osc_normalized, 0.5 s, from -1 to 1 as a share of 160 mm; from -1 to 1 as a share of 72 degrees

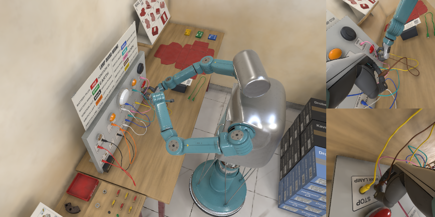R 712 -190 99, 100 4 -5, -6 71 -71, 1, tips 16 35 106, 18 56 109, 6 46 62. L 551 -20 192, 0 -1 -100, -62 78 0, 0, tips 18 -36 105, 19 -56 107, 6 -45 63. Base. Camera 200 877 1329, 20 -61 -77, -95 -32 0

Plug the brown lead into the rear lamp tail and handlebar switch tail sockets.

[0.036, 0.000, -0.001, 0.000, 0.000, 0.000, 1.00, 0.006, 0.000, -0.001, 0.000, 0.000, 0.000, 0.000, 0.000, 0.000, 0.000, 0.000, 0.000, 0.000, 0.000, 0.000, 1.00, 0.000, 0.000, 0.000, 0.000, 0.000, 0.000, 0.000, 0.000, 0.000, 0.000, 0.000, 0.000]
